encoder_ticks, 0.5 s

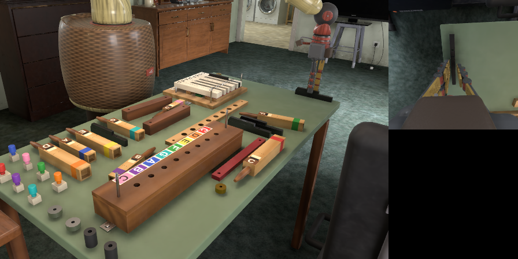R joints -10 73 12 33 0 62 26, 850 151 42, 1 0 -100, -27 -96 0, 19. Torso joints 265. Base. Camera 853 -1209 468, -31 84 -44, 93 36 3
1929,2876,2184,2424,2045,2748,2345,19,265,0,0,2048

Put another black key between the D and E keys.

1929,2869,2216,2389,2044,2760,2346,7,265,0,0,2048
